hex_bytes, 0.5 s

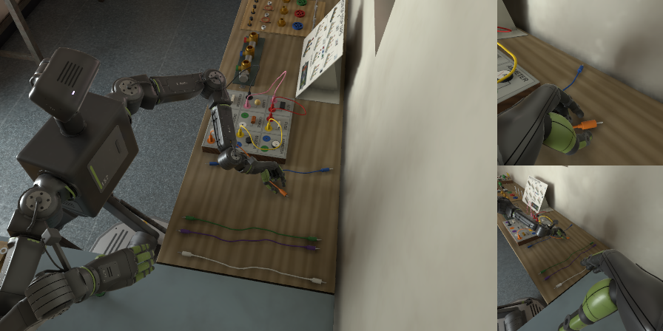R -271 869 362, -17 87 47, 94 -1 35, 96, tips 15 -12 123, 21 106 124, 4 106 125, -13 107 122, -28 104 102. L 140 1218 785, 50 71 -50, -70 -1 -71, 14, tips 15 -26 124, 15 -67 126, 7 -44 74, -10 -40 66, -21 -39 60. Base. Camera 1247, 2 81 59, 100 -2 0

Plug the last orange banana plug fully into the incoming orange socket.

8067FB8018008008000008008008008008008008008008008008008008008008007C97D991879E80F88BDAE800800800800800800800800800800800800800800800800800800
